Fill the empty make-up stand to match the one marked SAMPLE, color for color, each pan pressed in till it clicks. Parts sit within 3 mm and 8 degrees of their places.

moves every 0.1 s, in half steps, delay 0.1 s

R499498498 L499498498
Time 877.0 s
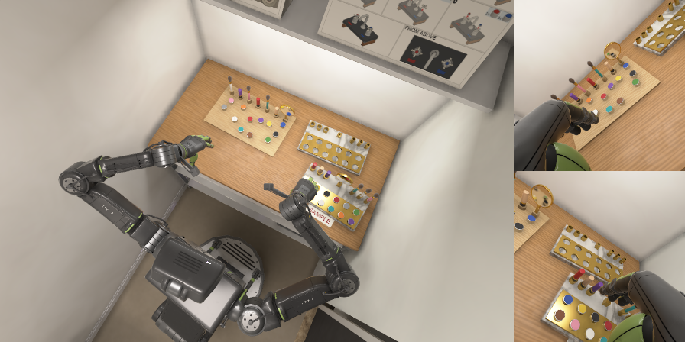C571 R536758315499600500559501581096t515488623i521606624m504606625r487607622l472604602e565740239 L443749351500600499442499419096t515512623i521394624m504394625r487393622l472396602e354713317

hold
Ri501500500r500489501l500498501
Ri502500500m501500500r500458494l502476507 L501498496
Rm502500500r502437467l506446496
R501498496m502500500r503449447l507439468
Ri501500500r502476456l505461455
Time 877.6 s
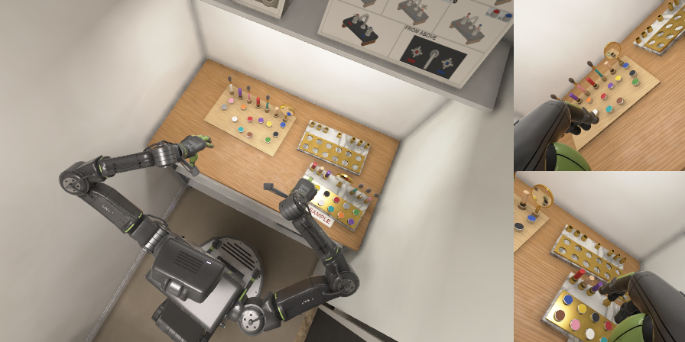C571 R536758315499600500559501581096t515488623i522605624m504606625r487578620l473590608e565740239 L443749351500600499442499419096t515512623i521394624m504394625r487393622l472396602e354713317

Rr501496479l501489465
Rl500501483
Rr500500498
R499492498r500501496l501500497 L499492498
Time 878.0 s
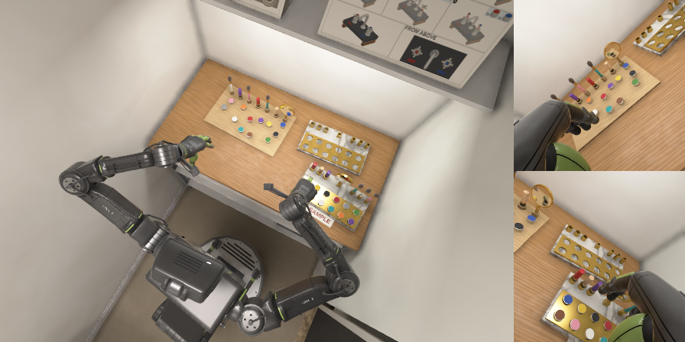C571 R536758315499600500559501581096t515488623i524605624m506606625r490539570l478539563e565740239 L443749351500600499442499419096t515512623i521394624m504394625r487393622l472396602e354713317

R499480498e500482500 L499478498e500482500
R499462496r500500498e500464500 L499462496e500464500
R501448496r500500499e500454500 L501450496e500452500
R501446498e498452501 L501446498e502452499
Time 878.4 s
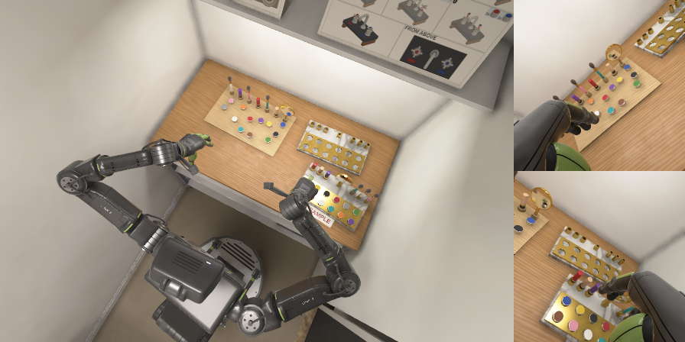C571 R536753315499600500559501581096t515488623i524605624m506606625r490540567l479539560e565736239 L443745351500600499442499419096t515512623i521394624m504394625r487393622l472396602e354709317

R499450498e498454501 L501448498e502454499
R499456496e500458500 L499456496e500458500
R499464496e502462499 L499464496e499462502
R501478498e503474497 L499478498e499472502
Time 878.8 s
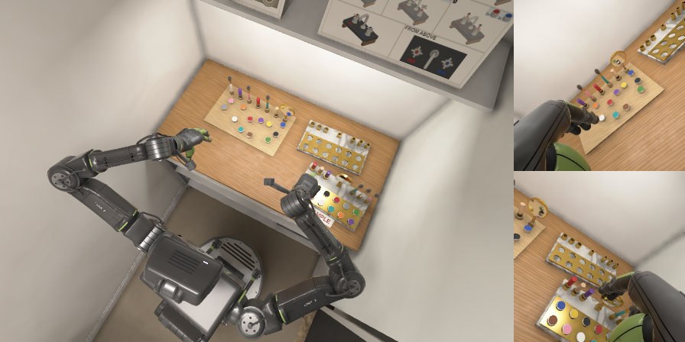C571 R536743315499600500559501581096t515488623i524605624m506606625r490540566l479539560e565726240 L443735351500600499442499419096t515512623i521394624m504394625r487393622l472396602e354699317

hold
hold
R499498496
hold
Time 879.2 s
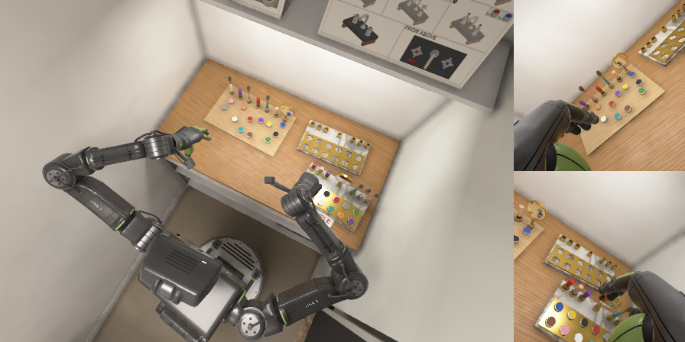C571 R536741315499600500559501581096t515488623i524605624m506606625r490540566l479539560e565723239 L443732351500600499442499419096t515512623i521394624m504394625r487393622l472396602e354696317

hold
Rt500511501i500485501m500488500 L508486492
L520476489
Rt500513501i500487500m500488500 L534458481
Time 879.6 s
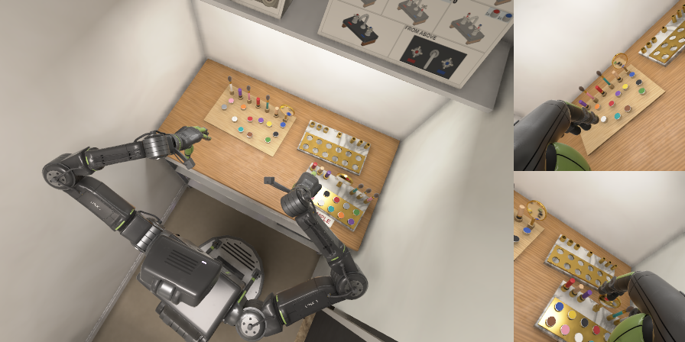C571 R536740315499600500559501581096t515490624i524602625m506604625r490540566l479539560e565723239 L443731350500600499442499419096t515512623i521394624m504394625r487393622l472396602e355695317

Rt500512500i500490500m500488500 L547440473
Rt500513500i500488500m500488500 L558428468
Rt500512500i500488500m500488500 L564426467
Rt500511500i500495500m500488500 L564424467e565458502
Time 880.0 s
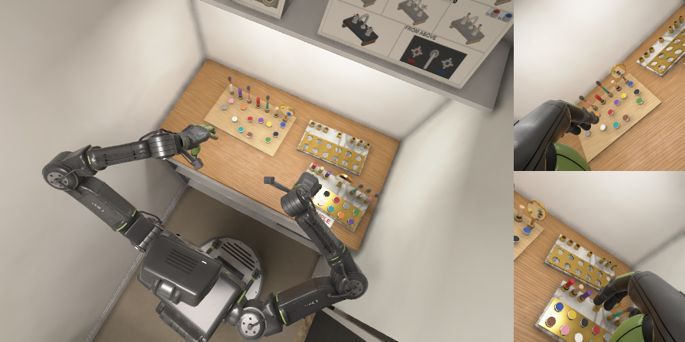C571 R536740315499600500559501581063t515507624i524584626m506587625r490540566l479539560e565723239 L452720346499600499442499419096t515512623i521394624m504394625r487393622l472396602e364684313

Rt500504500i500495500m500495500 L561422465e566476522
Rt500502500m500495500 L560422468e571482527
Rt500503500 L558428470e574484522
Rt500503500i500498500l500500499 L545444476e560488515
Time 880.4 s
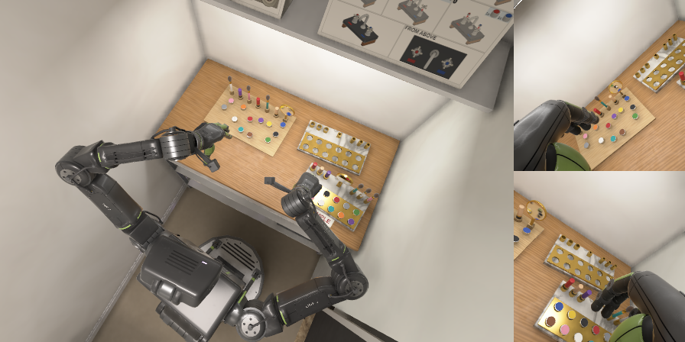C571 R536740315499600500559501581046t515516624i524575626m506577625r490540566l479539560e565722239 L466703339499600500442499418096t515512623i521394624m504394625r487393622l472396602e379677315

Rt501512498i500494499m500494498r500500498l500500498 L530462480500502500500e548504527
Rt500503500i500498500m500498500r500500499l500500499 L519472485e550528555
Rt500499500i500502500m500501500l500500501 L511478493499500498500e557548576
Rr500500501l500500501 Le541540555
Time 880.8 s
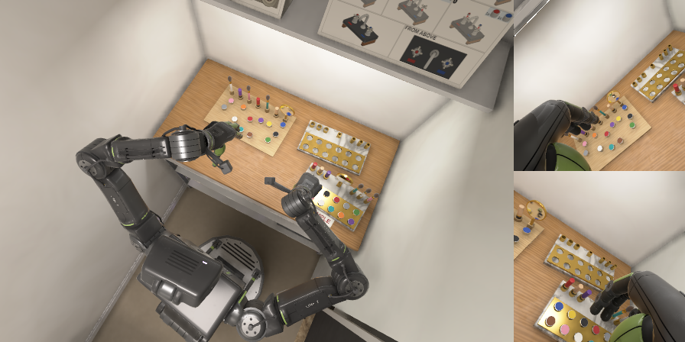C571 R536740314499600500559501581033t516524624i524571625m506571624r490540565l479539559e565722239 L474694335499600500441499419096t515512623i521394624m504394625r487393622l472396602e391678322

L499496502
hold
hold
hold
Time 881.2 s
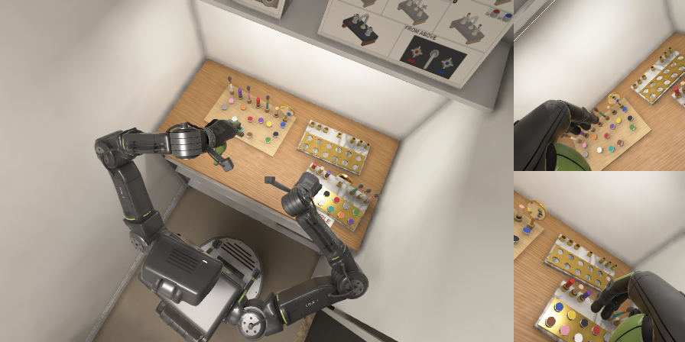C571 R536740315499600500559501581041t515519624i524575625m506575625r490540566l479539560e565722239 L474693336500600499442499419096t515512623i521394624m504394625r487393622l472396602e396683329

hold
hold
hold
B501500504
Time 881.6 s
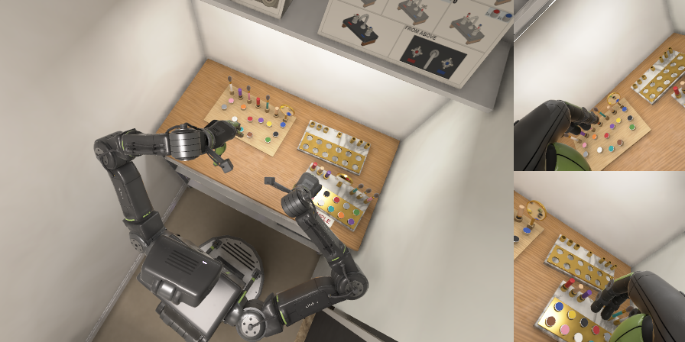C571 R536740315499600500559501581041t515519624i524575625m506575625r490540566l479539560e565722239 L474693335500600499442499419096t515512623i521394624m504394625r487393622l472396602e396683329

B503500512
B506501522
B508501531
B510501539
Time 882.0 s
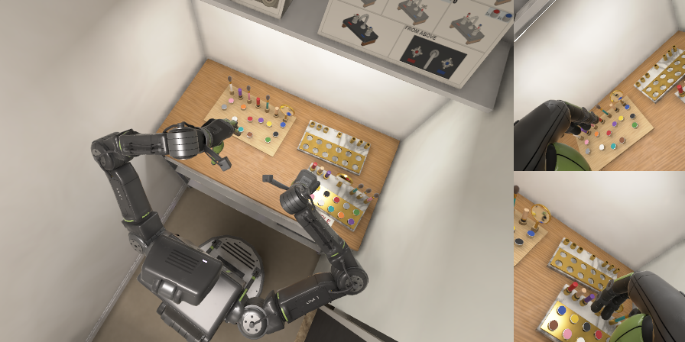C571 R534740318499600500556500583041t515519624i524575625m506575625r490540566l479539560e565722244 L472692337500600500445500417096t515512623i521394624m504394625r487393622l472396602e393683328

B511501547
B513502554
B515502561
B517502566
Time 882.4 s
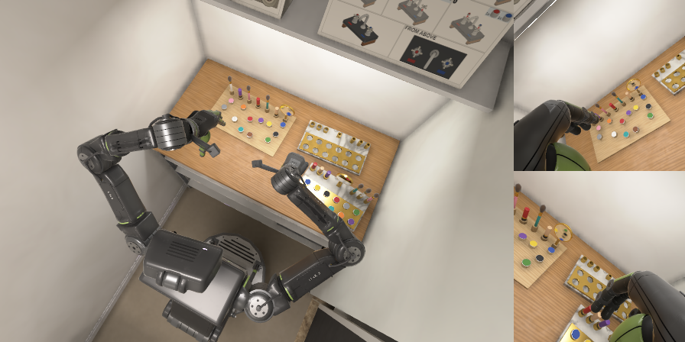C571 R524740335499600500545501589041t515519624i524575625m506575625r490540566l479539560e565723265 L460693345500600499457499410096t515512623i521394624m504394625r487393622l472396602e383683325

L498498499 B518502571
B519503575
B520503579
B520503581
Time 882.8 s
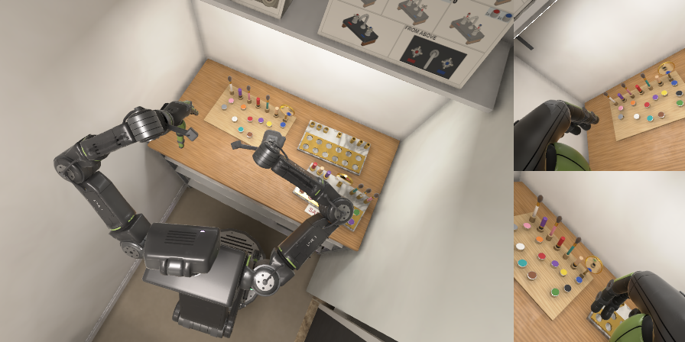C571 R505740356499600499525501597041t515519624i524575625m506575625r490540566l479539560e559722297 L440693352500600499476499403096t515512623i521394624m504394625r487393622l472396602e369683317

B520503583
B520504582
B520503581
B520503579
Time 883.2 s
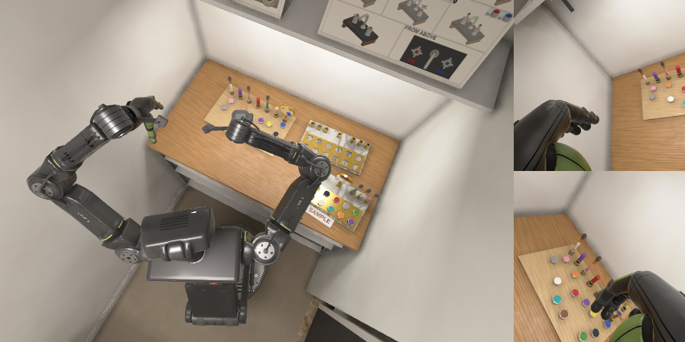C571 R476740376499600499500501600041t515519624i524575625m506575625r490540566l479539560e544722332 L414692356500600499501499400096t515512623i521394624m504394625r487393622l472396602e354683304

B519503577
B518503573
B517502568
B516502563
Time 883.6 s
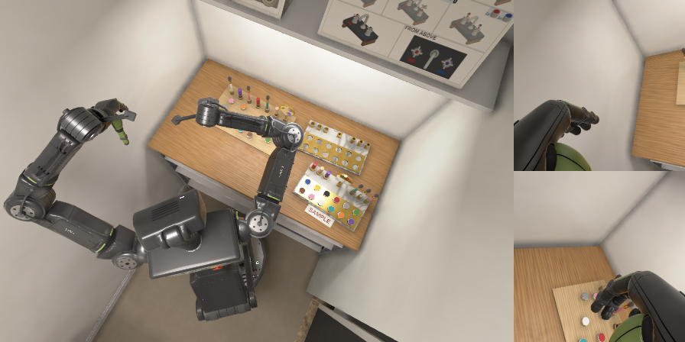C571 R446740387500600499477501597041t515519624i524575625m506575625r490540566l479539560e522722360 L390693354500600499524499403096t515512623i521394624m504394625r487393622l472396602e344683289

B514502556
B512502549
B510501541
B508501533
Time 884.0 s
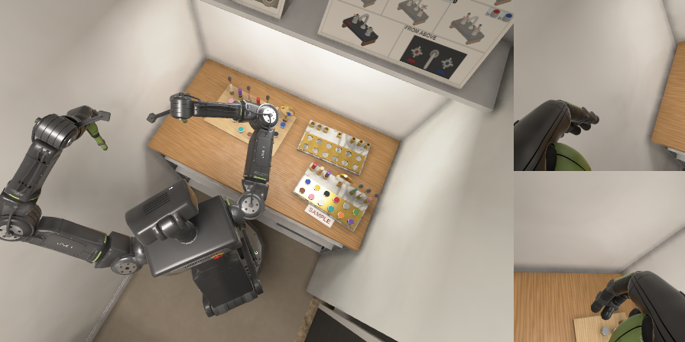C571 R422740391500600499461501592041t515519624i524575625m506575625r490540566l479539560e502722377 L373693348500600499540499409096t515512623i521394624m504394625r487393622l472396602e339683277

B506500525
B504500516
hold
hold
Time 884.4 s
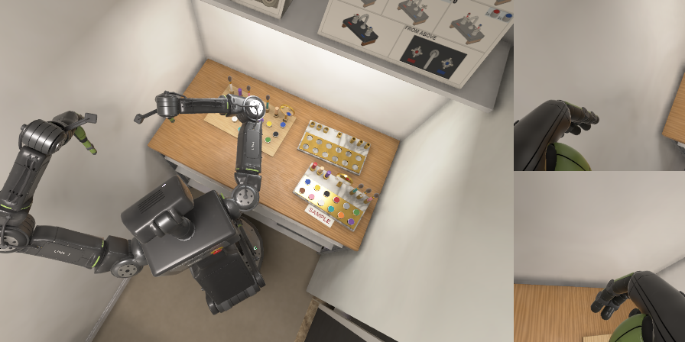C571 R411740391500600499454501589041t515519624i524575625m506575625r490540566l479539560e492722384 L366693345500600500548499412096t515512623i521394624m504394625r487393622l472396602e337683271

hold
hold
hold
hold
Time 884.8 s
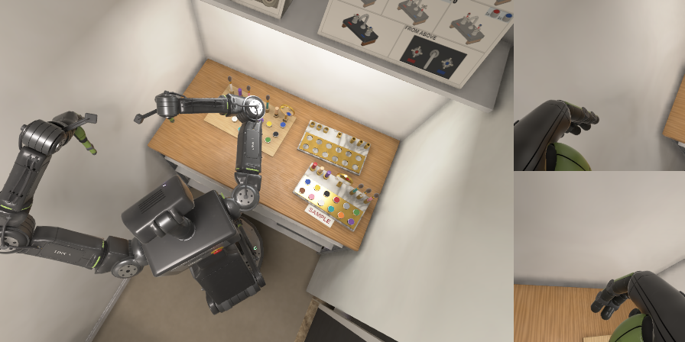C571 R411740391500600499453501589041t515519624i524575625m506575625r490540566l479539560e492722384 L366692345500600500548499412096t515512623i521394624m504394625r487393622l472396602e337683271

hold
Re507486496
hold
hold
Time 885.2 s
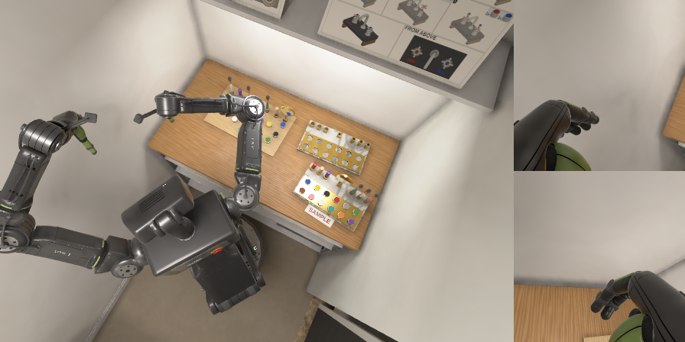C571 R411740391500600499453501589041t515519624i524575625m506575625r490540566l479539560e492721384 L366693345500600499548499412096t515512623i521394624m504394625r487393622l472396602e337683271

hold
hold
R513506501
R529516501500502500500
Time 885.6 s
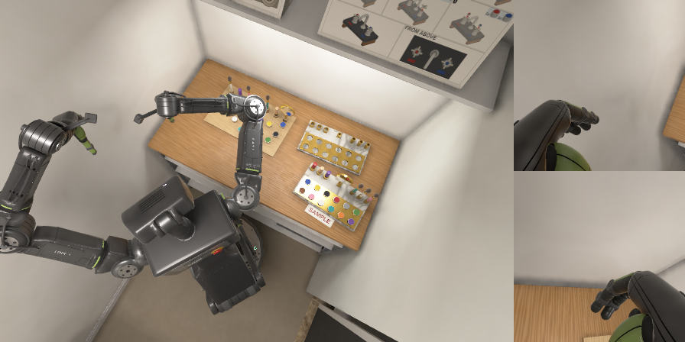C571 R411740391500600499454501589041t515519624i524575625m506575625r490540566l479539560e493721383 L366692345500600500548499412096t515512623i521394624m504394625r487393622l472396602e337683271

R552532503500504500500e555520498
R574546505500506500500
R586556506500508500500
R589558508500508500500
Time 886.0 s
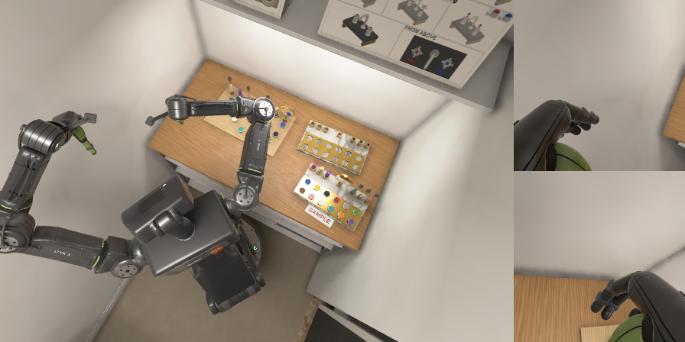C571 R419746392500600499455501589041t515519624i524575625m506575625r490540566l479539560e504725383 L365693345500600499548499412096t515512623i521394624m504394625r487393622l472396602e337683271

R589558508500508500500 L501498498
R589558508500510500500
R588560506500510500500
R588560506499508498500
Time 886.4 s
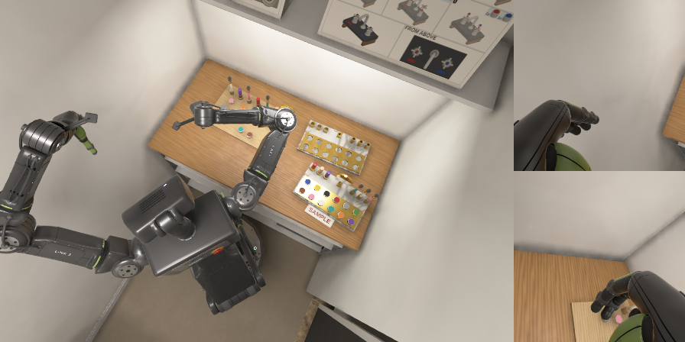C571 R441760394499600500462500593041t515519624i524575625m506575625r490540566l479539560e524734376 L366692345500600499548499412096t515512623i521394624m504394625r487393622l472396602e337683271

R588560506499508498500
R589560508500508500500
R586562506502508499500
R586560506502508499500
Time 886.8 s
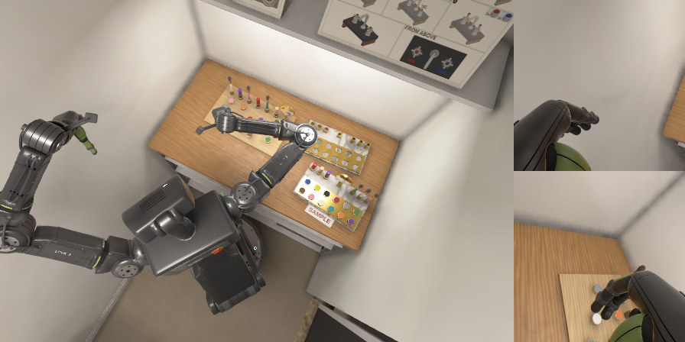C571 R460774396500600499468501595041t515519624i524575625m506575625r490540566l479539560e544740362 L366692345500600499548499412096t515512623i521394624m504394625r487393622l472396602e337683271

R586562506500510500500
R586562506500510500500
R584562507500508500500
R584562507500508500500e533488429
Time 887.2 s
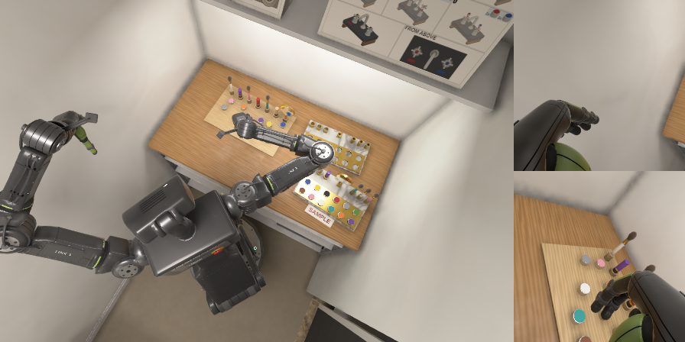C571 R479788397500600500474500597041t515519624i524575625m506575625r490540566l479539560e557739343 L366692345500600499548499412096t515512623i521394624m504394625r487393622l472396602e337683271

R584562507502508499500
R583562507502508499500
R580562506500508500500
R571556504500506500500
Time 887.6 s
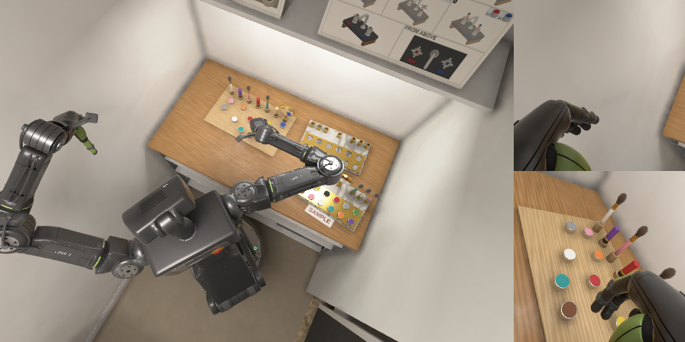C571 R498802399500600500480500598041t515519624i524575625m506575625r490540566l479539560e562736329 L366692345500600499548499412096t515512623i521394624m504394625r487393622l472396602e337683272

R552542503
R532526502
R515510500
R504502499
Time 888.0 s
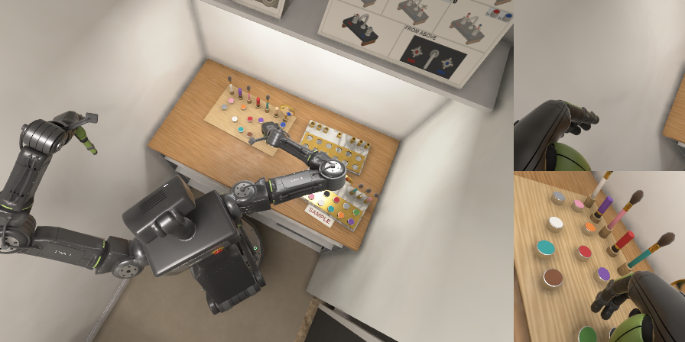C571 R510812400500600500482500598041t515519624i524575625m506575625r490540566l479539560e564734325 L366692345500600499548499412096t515512623i521394624m504394625r487393622l472396602e337683271

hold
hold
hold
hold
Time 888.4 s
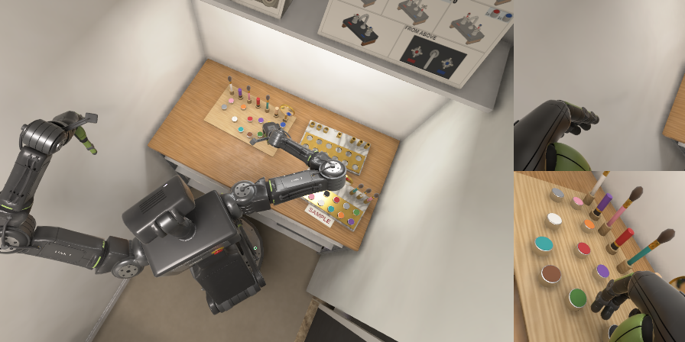C571 R511813400500600500482500598041t515519624i524575625m506575625r490540566l479539560e564734325 L366692345500600499548499412096t515512623i521394624m504394625r487393622l472396602e337683271

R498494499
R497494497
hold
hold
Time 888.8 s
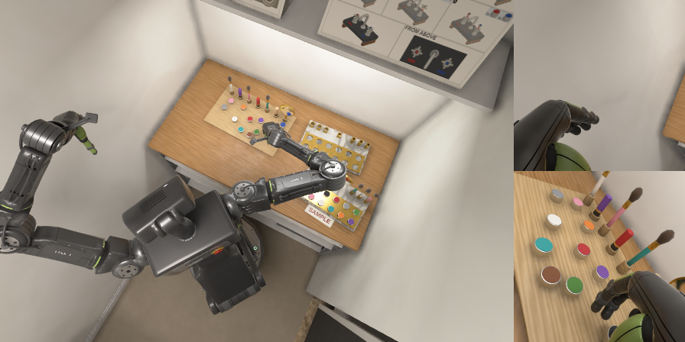C571 R511812400500600500482500598041t515519624i524575625m506575625r490540566l479539560e564734325 L366692345500600499548499412096t515512623i521394624m504394625r487393622l472396602e337683271

hold
R487494507500504500500
R472492518500506500500
R449498534502510499500
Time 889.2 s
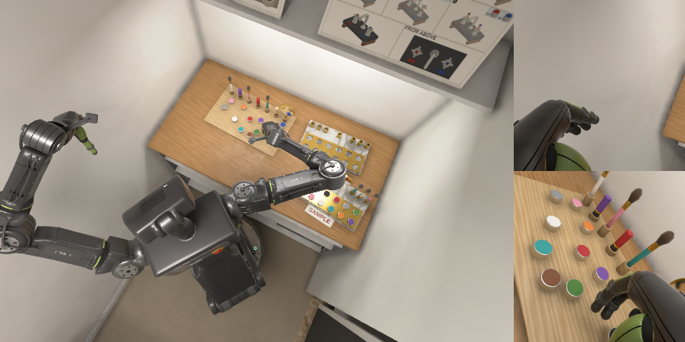C571 R509812401500600500484500599041t515519624i524575625m506575625r490540566l479539560e563734326 L366692345500600500548499412096t515512623i521394624m504394625r487393622l472396602e337683271

R438504545502514499500
R446510539499512498500
R465512524499508498500
R484506508
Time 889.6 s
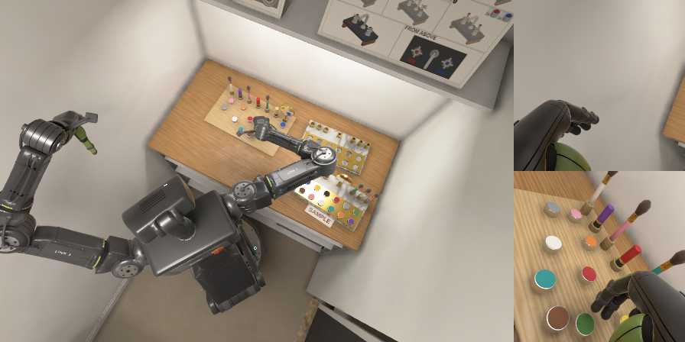C571 R499813409500600500491500600041t515519624i524575625m506575625r490540566l479539560e559739340 L366692345500600499548499412096t515512623i521394624m504394625r487393622l472396602e337683271

hold
hold
hold
hold
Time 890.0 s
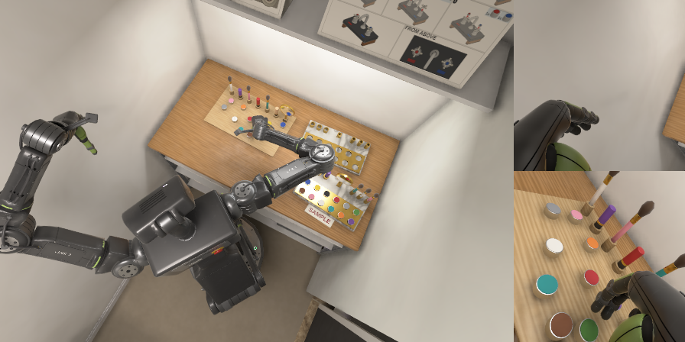C571 R497814410501600500493500600041t515519624i524575625m506575625r490540566l479539560e557740343 L366692345500600500548499412096t515512623i521394624m504394625r487393622l472396602e337683271

hold
R501510502
R502522506501498502500
R499522504
